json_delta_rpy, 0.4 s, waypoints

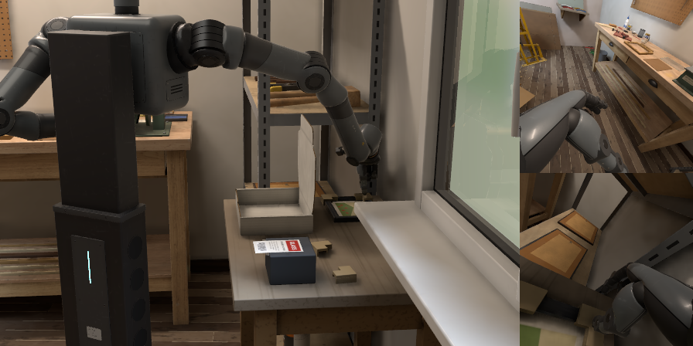R 636 -484 42, 6 -5 -100, 97 25 4, 27, tips 18 16 123, 26 75 125, 6 44 74, -13 40 66. L 298 297 189, 74 -1 -68, 26 -92 30, 96, tips 17 13 122, 29 -106 123, 6 -107 125, -18 -107 121. Base. Camera -1459 -1079 699, 87 41 -27, 42 -91 0

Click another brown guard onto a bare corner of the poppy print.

{"right": {"position": {"x": -0.4, "y": -0.8, "z": -9.7}, "rotation": {"roll": -0.2, "pitch": 0.0, "yaw": 0.0}, "grip": 0.27, "thumb": {"thumb_x": -1.2, "thumb_y": 2.5, "thumb_z": 0.8}, "index": {"index_x": 0.2, "index_y": 0.0, "index_z": 0.0}, "middle": {"middle_x": 0.0, "middle_y": 0.0, "middle_z": 0.1}, "ring": {"ring_x": 0.0, "ring_y": 0.3, "ring_z": 0.6}}, "left": {"position": {"x": -1.4, "y": 0.1, "z": 0.2}}}
